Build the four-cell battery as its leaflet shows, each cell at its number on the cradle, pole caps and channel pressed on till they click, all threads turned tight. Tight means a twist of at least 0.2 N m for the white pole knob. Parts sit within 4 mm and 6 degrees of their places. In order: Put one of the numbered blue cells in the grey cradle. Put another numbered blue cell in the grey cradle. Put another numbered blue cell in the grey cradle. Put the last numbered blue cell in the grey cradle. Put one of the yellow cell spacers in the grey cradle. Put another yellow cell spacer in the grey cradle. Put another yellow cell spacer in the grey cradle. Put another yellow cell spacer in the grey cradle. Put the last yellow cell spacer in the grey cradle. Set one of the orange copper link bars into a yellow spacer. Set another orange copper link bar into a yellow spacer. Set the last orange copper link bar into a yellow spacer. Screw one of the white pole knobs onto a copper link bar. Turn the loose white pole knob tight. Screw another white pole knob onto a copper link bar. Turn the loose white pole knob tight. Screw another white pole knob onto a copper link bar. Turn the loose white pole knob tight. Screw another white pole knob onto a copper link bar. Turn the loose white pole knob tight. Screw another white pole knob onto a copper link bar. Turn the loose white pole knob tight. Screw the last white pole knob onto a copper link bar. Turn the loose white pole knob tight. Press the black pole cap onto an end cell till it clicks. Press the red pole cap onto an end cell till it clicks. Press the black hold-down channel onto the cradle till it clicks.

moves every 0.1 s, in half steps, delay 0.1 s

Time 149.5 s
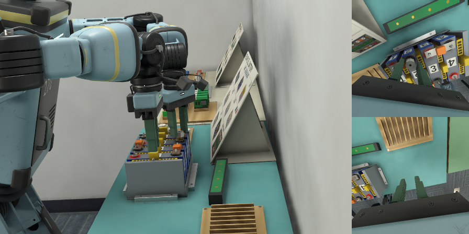C515 R481589538500600500489500401024e430527481 L495607620500600499441499419033e477540695

L500500500500386500500e500496500
L500500500500386500500
L500500500500388500500
L500500500500388500500
L500500500500386500500
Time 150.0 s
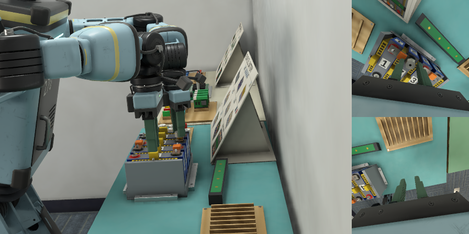C515 R481589538500600500489500401024e430527481 L495607620500600500540500408033e477540695

L500500500500386500500
L500500500500386500500
L500500500500388500500
L500500500498388499500
L500500500499388497500e499498502
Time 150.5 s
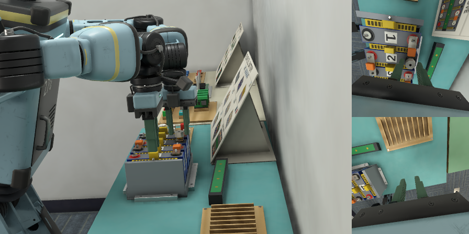C515 R481589538500600500489500401024e430527481 L495607620500600499599500489033e477542695

L500500500500388500500
L500500500500388500500
L500502500500386500500
L500500500500388500500
L500500500500386500500
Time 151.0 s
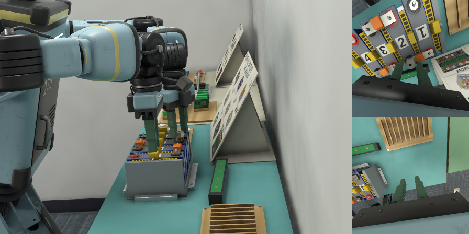C515 R481589538500600500489500401024e430527481 L495607620500600499559500580033e477543695

L500500500500386500500
L500500500500388500500e502502501
L500500500500388500500
L500500500500388500500
L500498500498388499500
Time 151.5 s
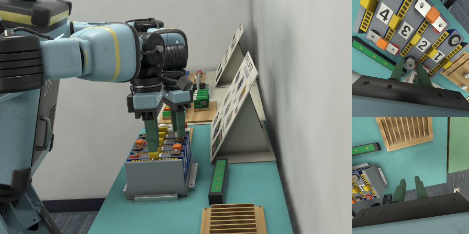C515 R481590538500600500489500401024e430527481 L495607620500600500460500592033e477545695

L499500502500388500500
L500500500500394500486
L501500498500426500500
L500500500500464500500
L500500500500488500500
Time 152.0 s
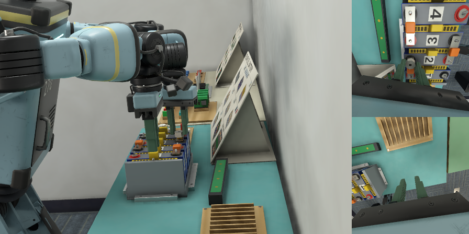C515 R481589538500600500489500401024e430527481 L495607620500600500405500530025e477547695

hold
hold
L500502500500546500500
L500502500500594500500
L500502500500612500500e501486498
